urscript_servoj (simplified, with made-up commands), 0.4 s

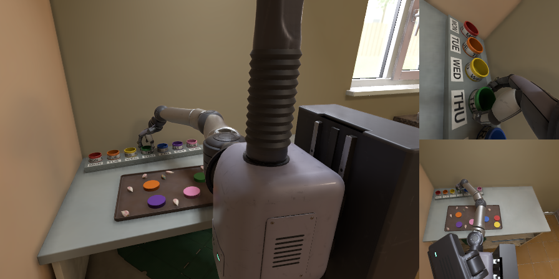R joints 89 100 85 49 -77 -50 -17, 297 -735 45, 0 0 -100, 79 -61 0, 47, tips 12 9 104, 20 68 105, 6 69 105, -8 36 47. Torso joints 730. Base. Camera 193 301 461, -17 -92 -35, -98 18 0
servoj([1.5587, 1.7378, 1.4906, 0.8540, -1.3359, -0.8759, -0.2931])
rq_move(105)
set_thumb([0.012, 0.009, 0.104])
set_index([0.020, 0.068, 0.105])
set_middle([0.006, 0.069, 0.105])
set_ring([-0.008, 0.036, 0.047])
set_torso([0.730])
set_base([0.000, 0.000, 0.0000])

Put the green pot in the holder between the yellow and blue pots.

servoj([1.5674, 1.7475, 1.5540, 0.8706, -1.3990, -0.9281, -0.2705])
rq_move(65)
set_thumb([0.012, 0.002, 0.104])
set_index([0.020, 0.075, 0.105])
set_middle([0.006, 0.076, 0.105])
set_ring([-0.008, 0.035, 0.050])
